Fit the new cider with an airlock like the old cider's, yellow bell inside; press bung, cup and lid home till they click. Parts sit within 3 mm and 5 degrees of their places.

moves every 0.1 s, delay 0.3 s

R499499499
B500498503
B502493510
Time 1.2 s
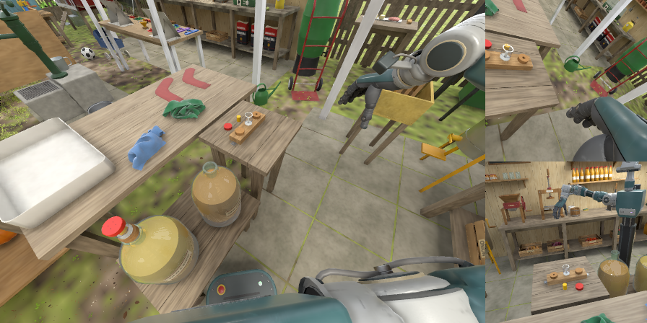C552 R583574353500600500487500599096t515488623i521606624m504606625r487607622l472604602e623532254

B504486521
B506478532
B507471543
B509465551
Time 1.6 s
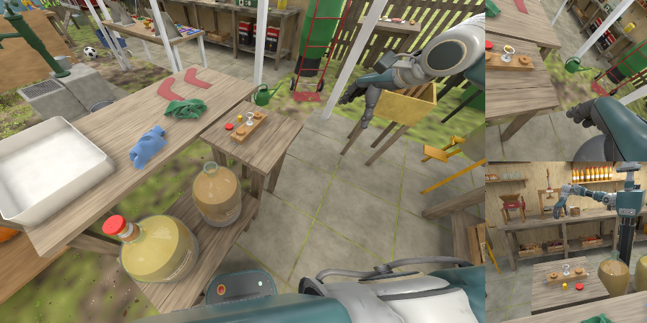C552 R584574353500600500487500599096t515488623i521606624m504606625r487607622l472604602e623532254

B511461558
B512458563
B513455567
B514454569
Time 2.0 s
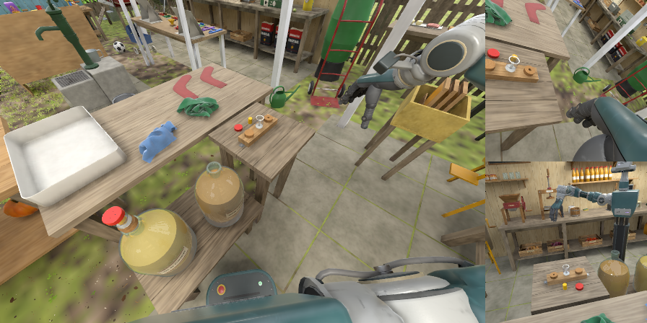C552 R584574353500600500487500599096t515488623i521606624m504606625r487607622l472604602e621532252

B514453570
B514454569
B513456566
B512459561
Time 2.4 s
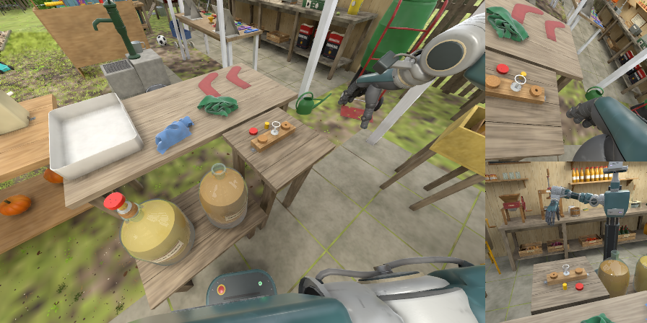C552 R583574353500600499487501599096t515488623i521606624m504606625r487607622l472604602e621532251

B510463555
B509468548
B507474539
B505481530
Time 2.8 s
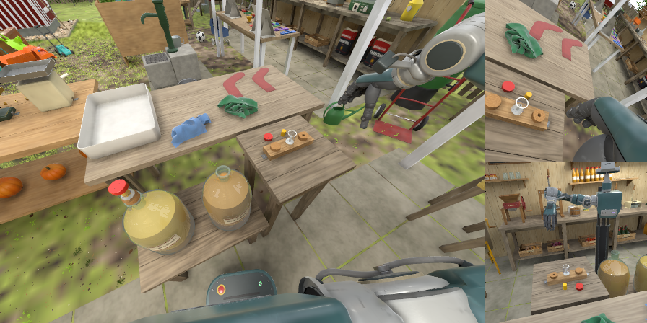C552 R583574353500600499487501599096t515488623i521606624m504606625r487607622l472604602e621532251

B503488519
B501495508
hold
hold
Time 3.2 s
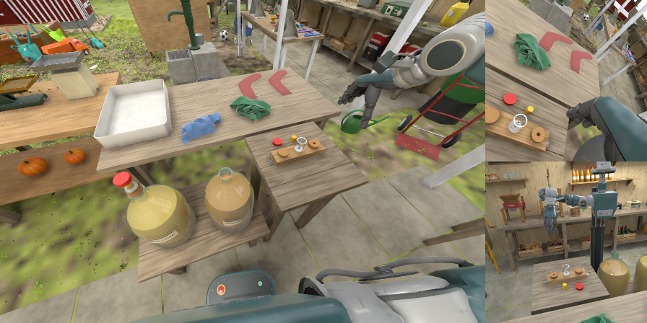C552 R583574352500600499487501599096t515488623i521606624m504606625r487607622l472604602e621532253

B500500501
Ri501500500r500494501l500499500
Ri502500500m501500500r500467498l502482507
Rm502500500r502438474l505451500
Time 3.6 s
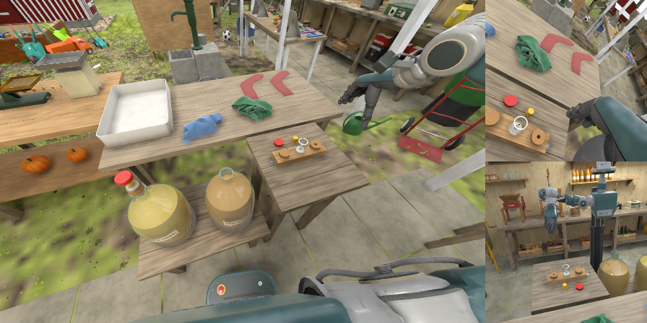C552 R583574353500600500487500599096t515488623i521606624m504606625r487607622l472604602e623532255

Ri502500500m502500500r502445453l507438474
Rr503469452l505456455
Rl503484459
Rr500499491l500499479
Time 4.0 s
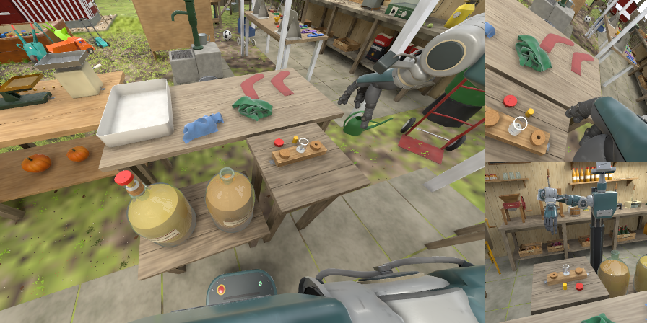C552 R583574353500600499487501599096t515488623i523605624m506606625r489547598l476555602e622532254

Rr500500498l500500494
Rr501500498l501500498
R502500499
R507502500501501501500r500500498
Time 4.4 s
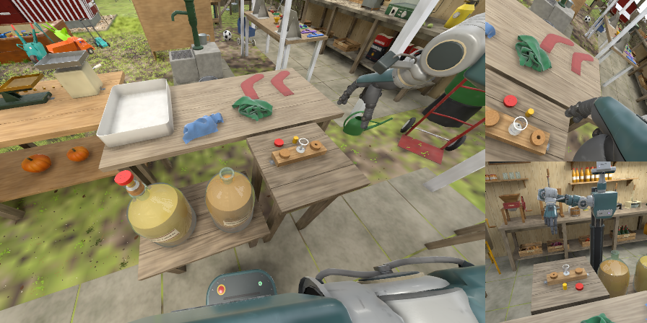C552 R583574353500600499487501599096t515488623i524605624m506606625r490540570l478539561e622532254

R513505501501502501500r500500498e504512495
R519507503501503502500e504515496
R522510504501503502500r500500498e504518497
R523515505501503503500e505525497
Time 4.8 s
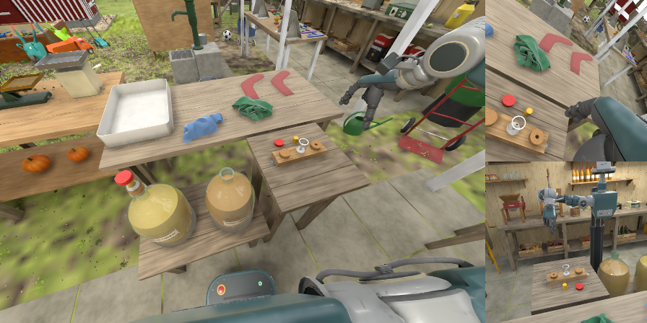C552 R586575353499600500488500599096t515488623i524605624m506606625r490540568l479539560e623534254

R523519506501503503500r500501499e504528500
R520524508501502503500e503531504
R515527511500500502500
R509529514500499502500e499533512
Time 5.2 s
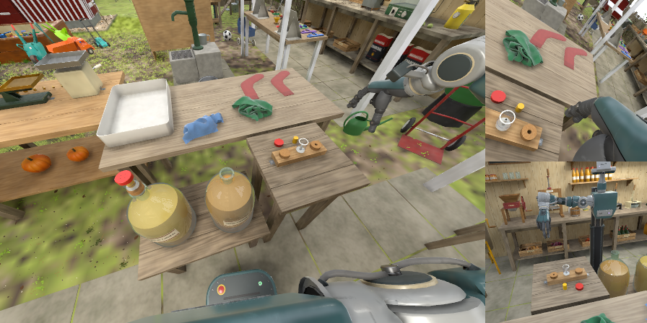C552 R595580355495600501492498600096t515488623i524605624m506606625r490540566l479539560e625541253

R503530516500497501500e497529516
R496528519500496500500e495524518
R490525521500495499500e492523524
R486523521500494499500e491519525
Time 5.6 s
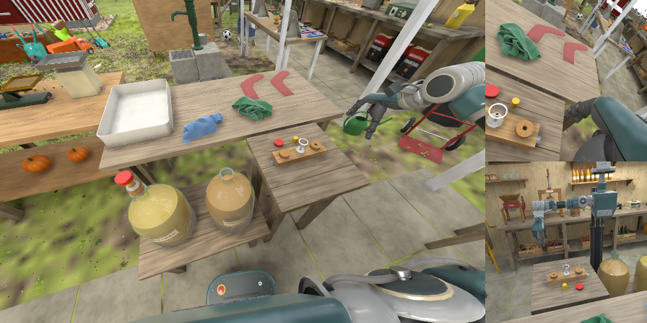C552 R600593361491600501492498600096t515488623i524605624m506606625r490540566l479539560e625555255

R483520521500493498500e490514525
R482514520500493496500e489511526
R482510518500493496500e489508524
R484507516501494496500e491504519
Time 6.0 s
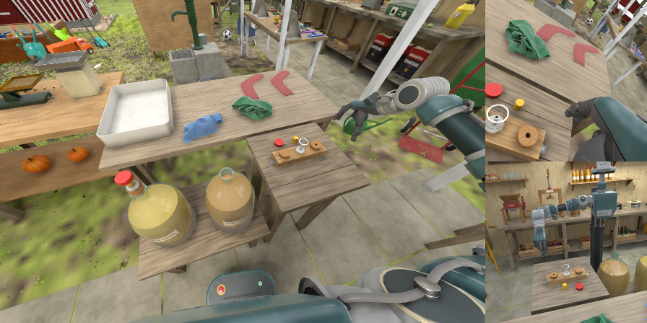C552 R596603370492600500483499599096t515488623i524605624m506606625r490540566l479539560e622564265

R487503513501495497500e492501517
R490501508501497497500e494501512
R494501504e496502508
R497500501e499500502
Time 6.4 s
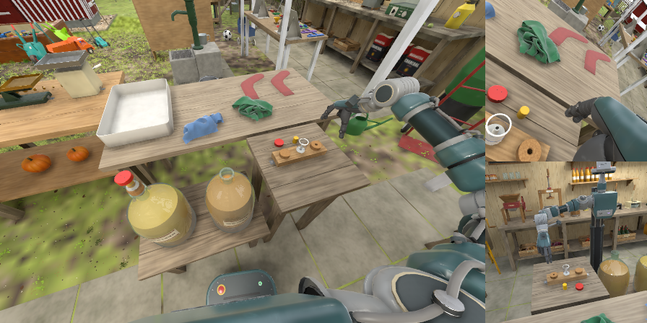C552 R589607378498600500473500596096t515488623i524605624m506606625r490540566l479539560e618568274

R499499499500499500500
hold
R499499499500500500500
R499500499t500502501i500495501m500498500
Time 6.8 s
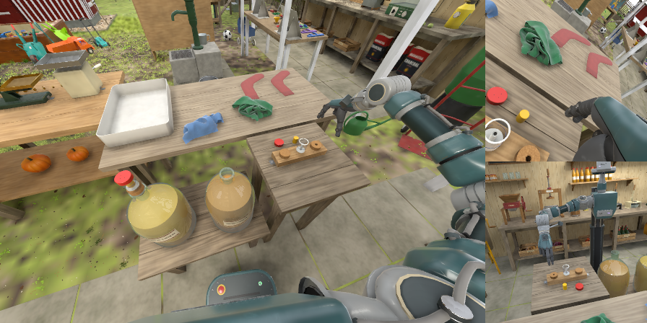C552 R587608380500600500471500596096t515488623i524605624m506606625r490540566l479539560e616567277

R498509499t500507501i500489501m500492500
R497520499t500511501i500486501m500488500
R496533500t500512501i500488500m500488500
R495542500t500512500i500490500m500488500
R496538500t500511500i500496500m500489500
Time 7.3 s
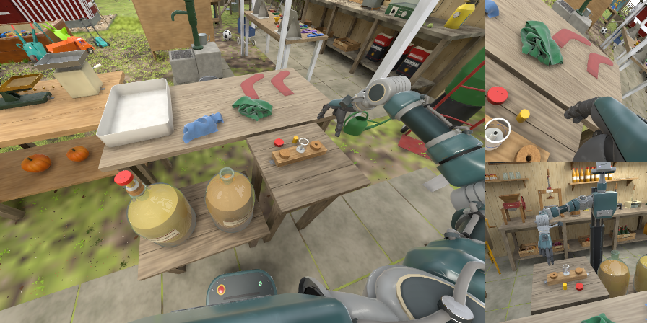C552 R587609380500600500471500596096t515490624i524600625m506604625r490540566l479539560e616568277

R498527499501501500500t500505500i500497500m500495500
R499514499t500503500
Rt500514499i499492499m500494499r500500498l500501498
Rt500501500i500499500m500499500r499500500l500500499
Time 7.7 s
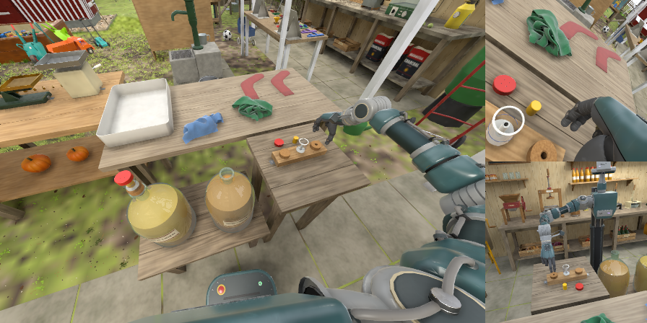C552 R585625380500600499471500596066t515506624i524586626m506588625r490540566l479539560e615572277

Rt500499500m500499500
Rr500500501l500500501
hold
R499498498
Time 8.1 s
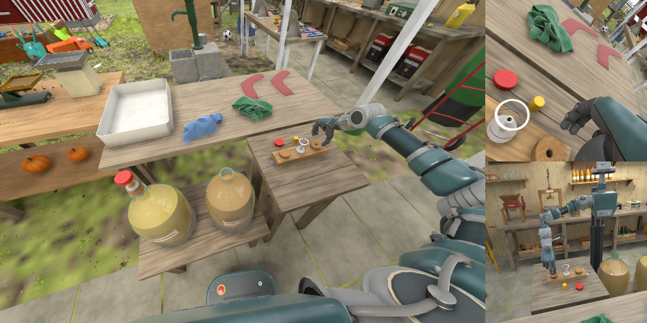C552 R585628381499600500471499596052t515515624i523581625m506583625r490540565l479539559e615574277

hold
R499498498
hold
hold
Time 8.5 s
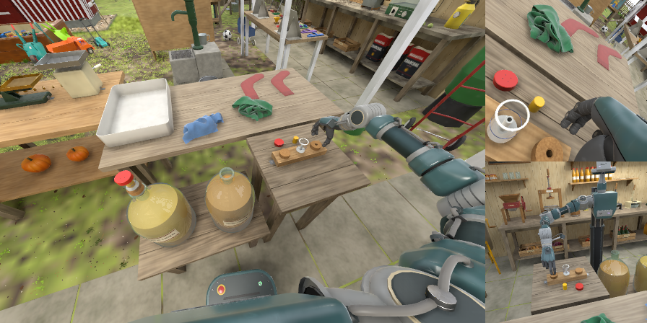C552 R585628380500600500471499596059t515510624i524584626m506584625r490540566l479539560e615574277

R498509499
R498518500500500499500
R498522500
R499518501
R499511499500500500500
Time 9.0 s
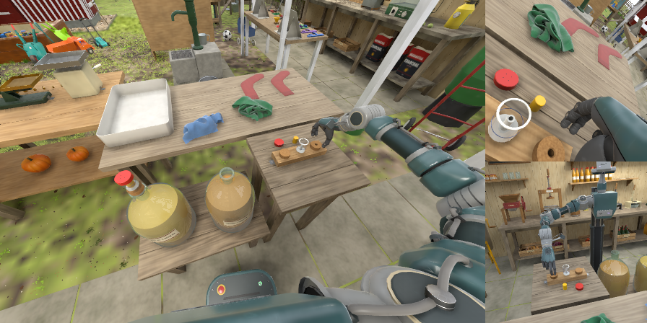C552 R585631380500600500471500596059t515510624i524584626m506584625r490540566l479539560e615574277

R499503499
hold
hold
R499500499t500503500i500498500m500497500
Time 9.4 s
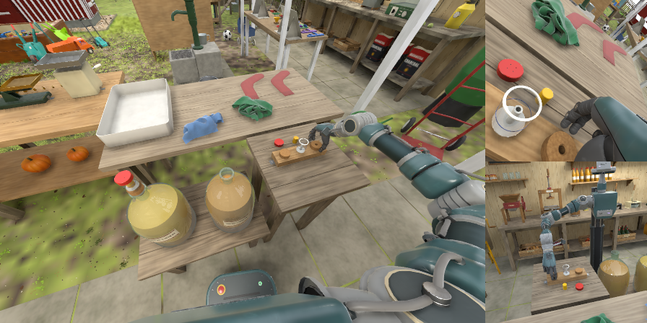C552 R585637381500600500471500596059t515510624i524584626m506584625r490540566l479539560e613577278

Rt500506500i500495500m500495500
R498500498
Rt500505500i500495500m500495500
Rt500504500i500495500m500495500
Rt500504500i500495500m500495500
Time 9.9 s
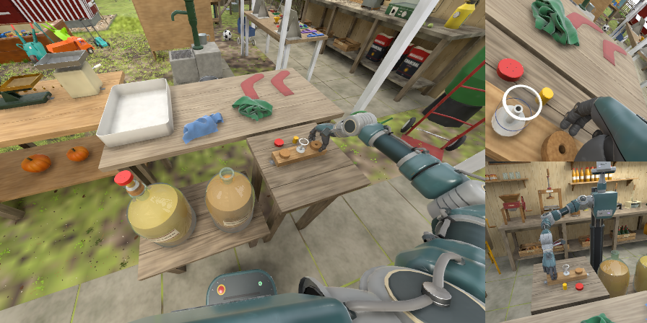C552 R585637381500600500471500596053t515513624i524581626m506581625r490540566l479539560e613577278

Rt500504500i500495500m500495500
R499498499t500499500i500494500m500501500
R499489499t500509499i499495499m500496499
R499478499t502529493i498487497m500487496r500500497l500500498
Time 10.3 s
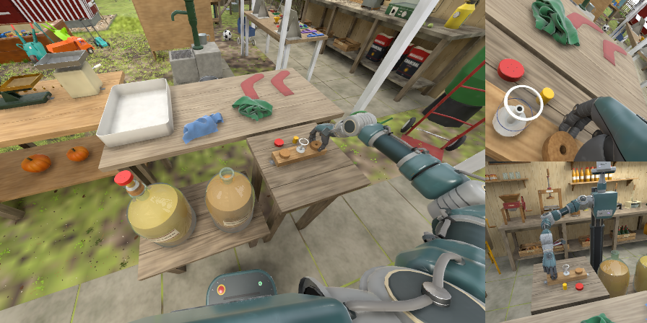C552 R585637381500600500471500596044t515516625i524575626m506576625r490540566l479539560e613577278

R497464498t505546483i498479494m500479492
R494455496t506549479i498476493m499477491r500500497l501500497
R485452491t506549478i497474491m499475490r500500497l501501497
R474456486m499474490r500500497
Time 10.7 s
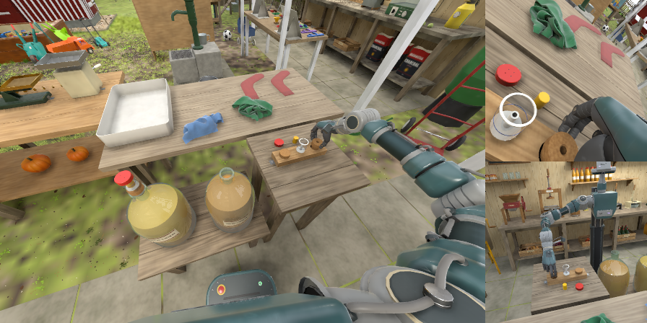C552 R585632381500600500471500596040t515518624i523573625m506574625r490540565l479539559e614576278

R464465482499499500500r500500497l500500498e503489499
R457475478r500500497l500500498
R453485476
R451492475r500501497l500501498
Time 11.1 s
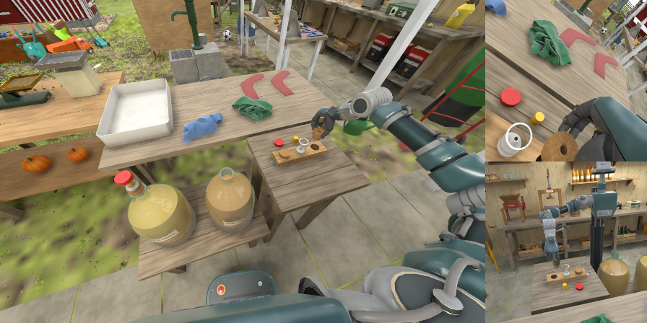C552 R578613377500600501471499596039t515520624i523573625m505574625r490540561l479540555e616570277

R450497475
R450500474
R450502474t505548478r499501499l500501498
R450502475
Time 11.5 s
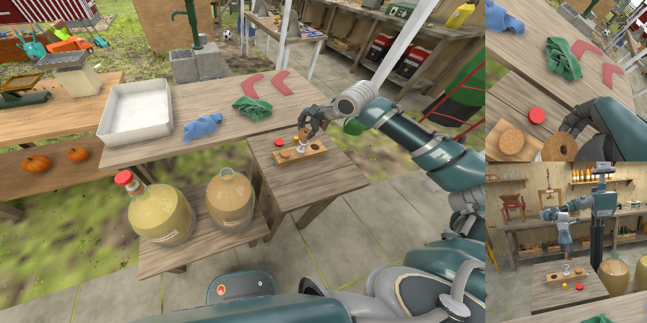C552 R558607367500600500471500596039t515520624i523573625m505574625r490541558l479540553e616569277

R450502475
R450501475499500500500r500501499e482510522
R450502475
R450502475
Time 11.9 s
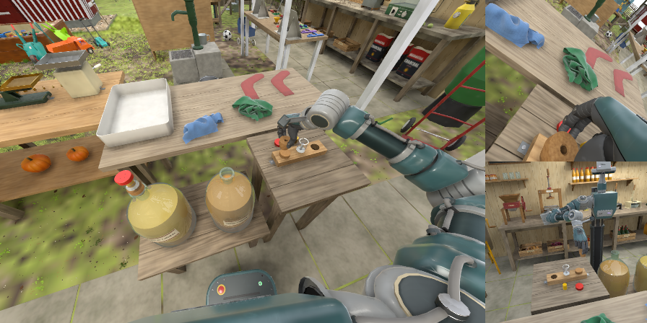C552 R538607357500600500471500596039t515520624i523573625m505574625r490542557l478542551e612573283

R450502474
R451502474
R453502476
R456502478500500499500
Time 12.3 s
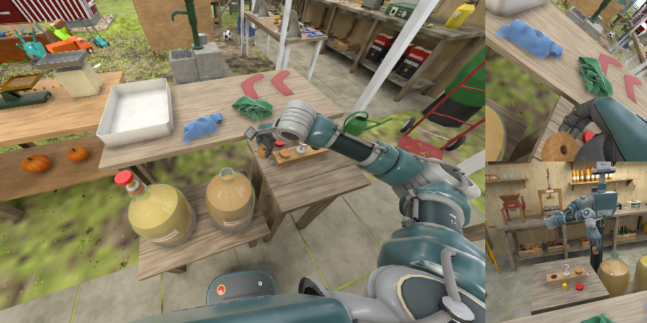C552 R517608346500600500471500596039t515520624i523573625m505574625r490542556l478542551e603578293

R466501482
R477501487
R489500493
hold
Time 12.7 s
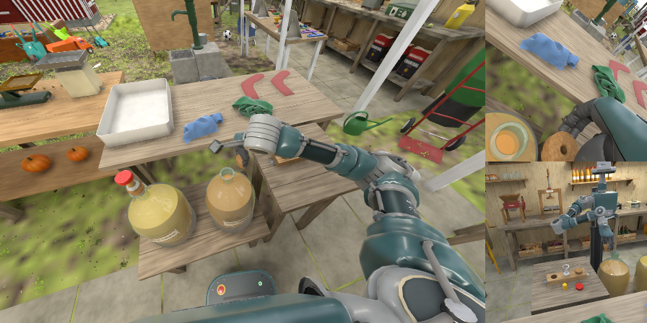C552 R499609336500600500471500596039t515520624i523573625m505574625r490542556l478542551e588584304

R499499499
hold
hold
hold
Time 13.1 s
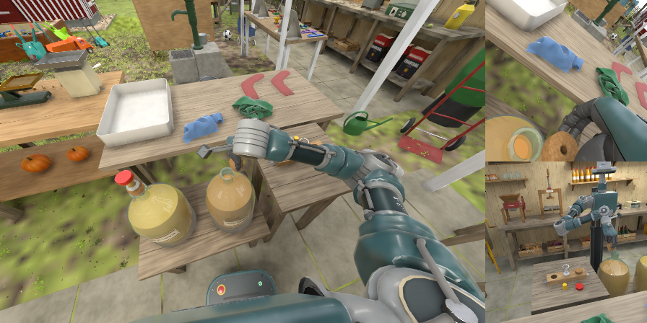C552 R495609334500600500471500596039t515520624i523573625m505574625r490542556l478542551e582586307

R499500499
R499501500
hold
R499500499
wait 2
R489502496e493499504
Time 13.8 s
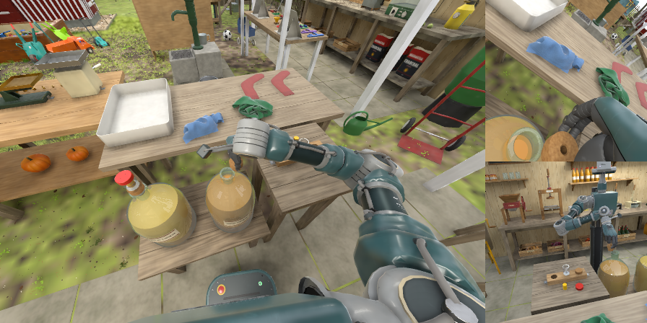C552 R495609334500600500471500596039t515520624i523573625m505574625r490542556l478542551e582586307

R480506494
R477511494
R481515494
R490514496
R496510498
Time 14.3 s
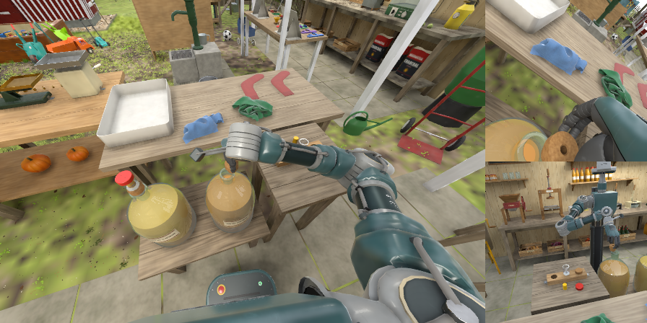C552 R489611333500600500471500596039t515520624i523573625m505574625r490542556l478542551e578587308

R500506499
hold
hold
hold
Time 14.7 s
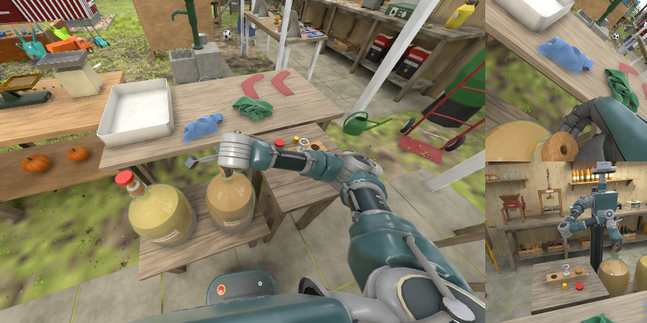C552 R486617332500600500471500596039t515520624i523573625m505574625r490542556l478542551e574590309

R499506499t505553473i497471490m500472488r500501500
R499512499i497470490m500471488
R499515499t506554472
R500515500
R500520499
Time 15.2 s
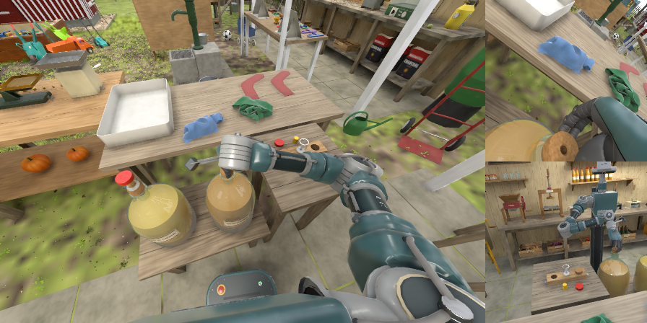C552 R486619332500600500471500596039t514520624i523573625m506574625r490543556l478542551e575591308

R500524499
hold
R501522499
R501521499
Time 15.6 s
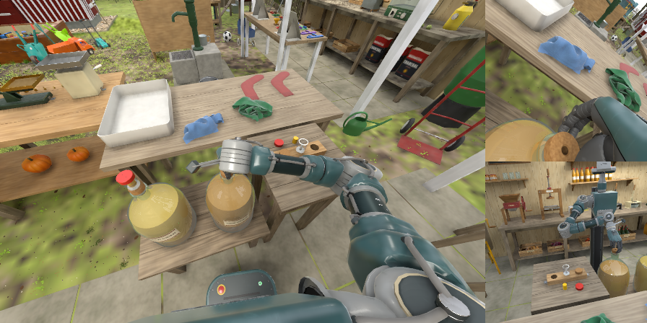C552 R485621334499600502471497596039t513518624i524571625m507573624r490543556l478542551e575593308

hold
R501520499
R501514499
R501507499
R501501499
R501496499e501494503
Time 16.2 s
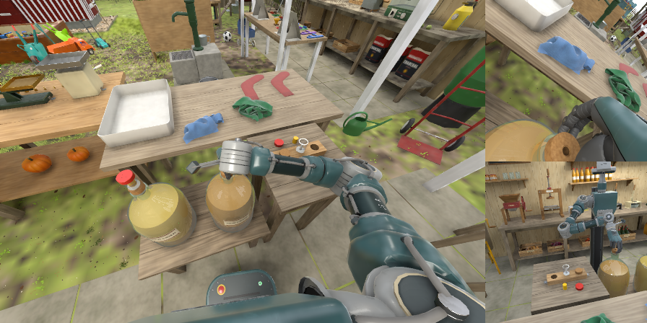C552 R485621334499600502472497596038t513518624i524570625m507572623r490543556l478542551e575593308

R500495498
R500496498
hold
hold
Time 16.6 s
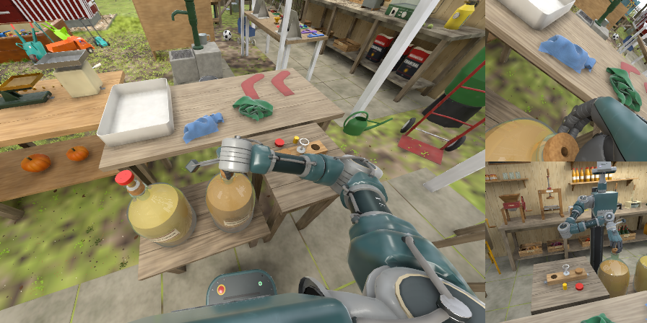C552 R486620332500600500471500596039t514517624i524570625m507572624r490543556l478542551e575592307

R500497499t503532491i498486496m499486496
R500498499t500499500i500499500m500499500
Rt500499500i500501500m500501500
Rt500499500i500501500m500501500
Rt500499500i499501500m500501500
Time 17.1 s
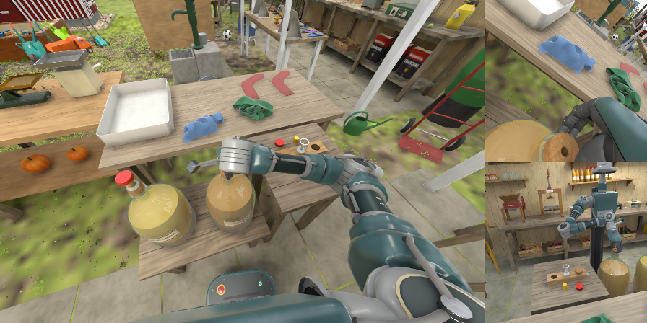C552 R486620332500600501471499596040t514517624i524571625m507573624r490543556l478542551e575591307

Rt500498500i499502500m500502500
Rt500493499i499508500m500508500r500498503l500499503
R499497499t501492499i500514499m500514500r500497504
R500489499t501496500i500511500m499510501r500498507l501498506
